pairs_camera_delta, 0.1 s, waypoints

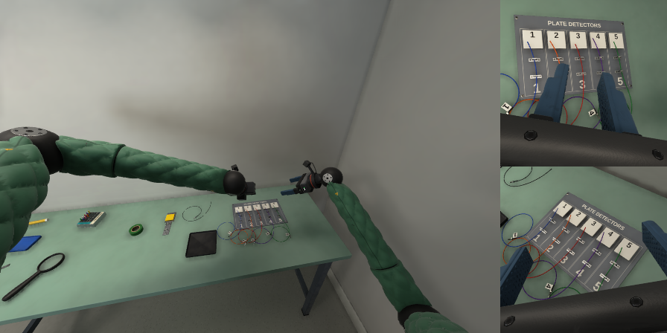R 189 99 831, -70 25 66, 53 -44 73, 110. L -15 123 781, 21 31 93, 98 -9 -19, 30. Base. Camera 758, 0 -86 -52

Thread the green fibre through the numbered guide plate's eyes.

R: position x=+1 y=+0 z=+1 | L: position x=-6 y=+2 z=-2 rotation rx=-0.2 ry=-0.1 rz=+0.1 | base forward=+0 left=+0 turn_left=+0.1
